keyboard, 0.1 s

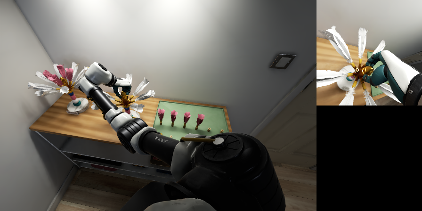R -200 500 570, 0 100 -1, 63 1 78, 29, tips 15 24 124, 24 68 126, 6 69 125, -10 43 56, -22 41 51. Base. Head -46 46. Camera 1552, 0 72 69, 100 0 0

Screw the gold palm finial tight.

> s1 q11 z2 index 0 1 0 middle 0 1 0 ring 0 -1 2 little 0 -1 1
